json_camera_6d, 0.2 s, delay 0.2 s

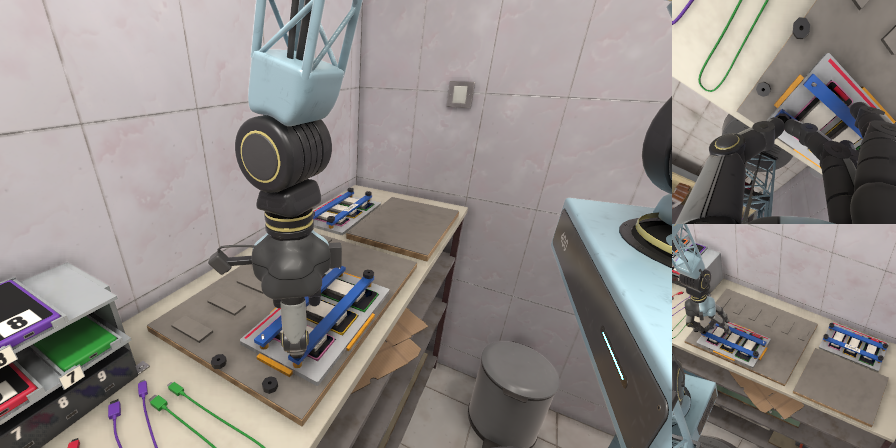R -58 166 507, 0 90 43, -10 -43 90, 0, tips 0 -12 175, 30 95 176, 0 10 178, -30 95 177. Camera 447, 1 -90 -43
{"arm": {"position": [-0.058, 0.166, 0.507], "rotation": [-0.995, 0.042, -0.092, -0.101, -0.428, 0.898], "gripper": 0.000, "thumb": [0.000, -0.012, 0.175], "index": [0.030, 0.095, 0.176], "middle": [0.000, 0.010, 0.178], "ring": [-0.030, 0.095, 0.177]}}

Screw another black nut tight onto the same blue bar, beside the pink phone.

{"arm": {"position": [-0.056, 0.168, 0.507], "rotation": [-0.673, -0.321, 0.666, 0.739, -0.292, 0.607], "gripper": 0.000, "thumb": [0.000, -0.004, 0.172], "index": [0.030, 0.095, 0.176], "middle": [0.000, -0.002, 0.172], "ring": [-0.030, 0.094, 0.177]}}
